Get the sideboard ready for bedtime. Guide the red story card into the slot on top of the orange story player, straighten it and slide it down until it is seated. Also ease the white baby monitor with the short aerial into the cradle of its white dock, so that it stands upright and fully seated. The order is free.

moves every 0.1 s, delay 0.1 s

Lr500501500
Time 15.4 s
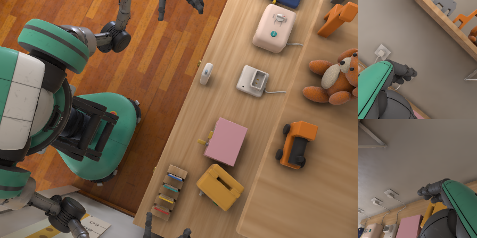C581 R488693205538518591591511460096t515488623i521606624m504606625r487607622l472604602e398744202 L496676356523514404403509478096t515512623i521394624m504394625r487393622l472396602e431749372

L501502499500499501500t500494501i500506501m500506500r500506500l500504502
L502505497501497501500t500489501i500511501m500512500r500512500l500509504
L506512495503493503500t500491502i500505501m500504500r500506500l500505502
L511518493504488505500t500478503i500511502m500507501r500506500l500504502
L517523491505485506500t500498500i500502500m500503500l500497499
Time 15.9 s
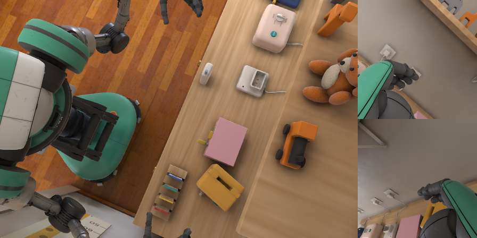C581 R489693205538518591591511460096t515488623i521606624m504606625r487607622l472604602e398744202 L498680355529517406404507472085t515502625i521402626m504402625r487402622l472403605e429750372

L521524491506484506500t500491501i500506501l500501501
L524525492506484506500t501480498i500510500m500506499l500502501
L526525492506484507500t500506499i500497499m500500499l500501501
L528526491505483507500t500494499i500504500m500504500l500502501
L529526490506483507500t499517498i500493498m500497500
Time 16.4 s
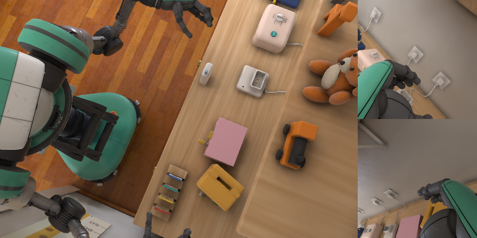C581 R488693205538518591591511460096t515488623i521606624m504606625r487607622l472604602e398744202 L511693351551530419415500447064t515488626i521411626m504408625r488405622l472403606e422753370

L530528489506483507500i500496499
L531530489506484507500t500511499i500495499
L524532487506484506500m500499500
L512534485506483506500
R499499500 L492533484505483506500
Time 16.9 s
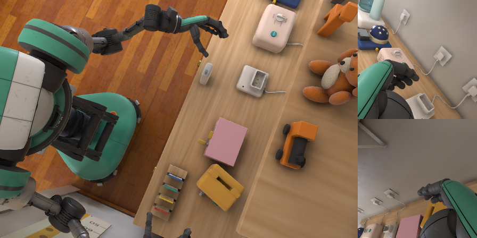C581 R489693205538518591591511460096t515488623i521606624m504606625r487607622l472604602e397744202 L526709346567545440434498425080t515501624i521406625m504405625r488405622l472405607e423753369

L473530485505485506500
R499499500 L468528489505487506500
L477526493504488505500
L490522496503490504500
L498516498502494503500
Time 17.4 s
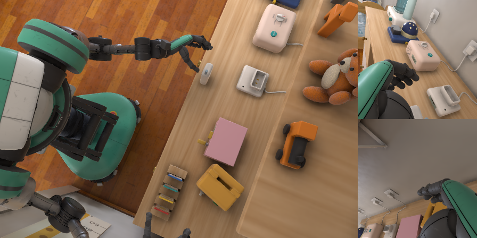C581 R488692205538518591591511460096t515488623i521606624m504606625r487607622l472604602e397744202 L515725340574555462455499411080t515501624i521406625m504405625r488405622l472405607e413758363

L500509499502497502500e500499502
L500503500501499501500
hold
hold
L500500500
L502505500
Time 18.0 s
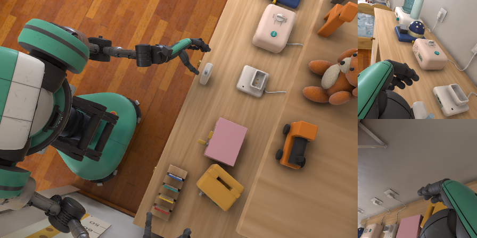C581 R488693205538518591591511460096t515488623i521606624m504606625r487607622l472604602e398744202 L515728340575557466459500409080t515501624i521406625m504405625r488405622l472405607e412758363

L504512499
L507521498
L508526497
L509528496
L509526495e492501500
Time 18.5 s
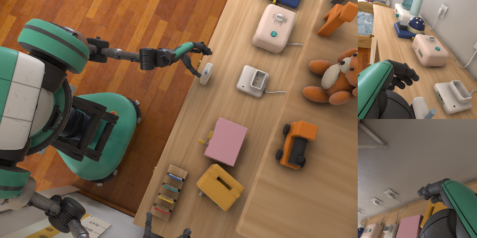C581 R488693205538518591591511460096t515488623i521606624m504606625r487607622l472604602e397744202 L518736340574557466458500409080t515501624i521406625m504405625r488405622l472405607e409759362

L508524496
L508522496t500497500i500503500m500503500r500503500l501502501
L506517497t500495500i500506500m500505500r500505500l501504502
L504511498t500495500m500505500r500505500
L502505499t500495500i500506500m500505500r500505500l500504501
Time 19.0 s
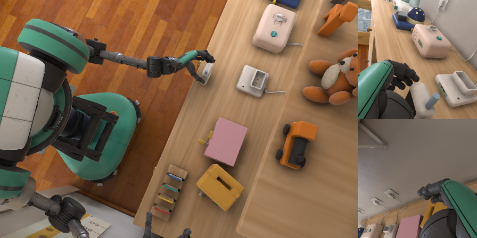C581 R488693205538518591591511460096t515488623i521606624m504606625r487607622l472604602e398744202 L522748338575557466458500409075t515499624i521409625m504408625r488407622l472406608e406760361

Lt500495500i500506500m500505500r500505500l500506501
L500500500t500495500i500506500m500505500r500505500l500507501
Lt500495500i500505500m500505500r500505500l500506500
Lt500495500i500505500m500505500r500505500l500505500
Lt500496500i500505500m500505500r500505500l500504500
